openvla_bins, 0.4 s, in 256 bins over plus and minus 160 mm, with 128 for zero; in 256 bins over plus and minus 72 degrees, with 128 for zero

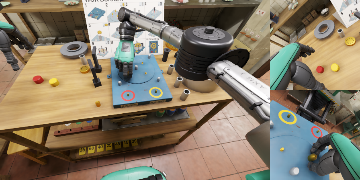R -29 -80 537, -5 64 77, -8 76 -64, 24, tips 15 27 125, 24 66 125, 6 67 125, -10 40 66, -21 39 60. L -380 -117 393, -3 63 78, 18 77 -61, 96, tips 15 12 123, 21 -106 124, 4 -106 125, -13 -107 122, -28 -104 102. Base. Head -10 42. Camera 422, 3 -63 -78

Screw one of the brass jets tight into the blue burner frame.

129 129 128 129 108 104 66 128 128 128 128 128 128 128 128 128 128 128 128 128 128 128 128 128 128 128 128 128 255 128 128 128 128 128 128 128 128 128 128 128 128 128 128 128 128 128 128 128 128
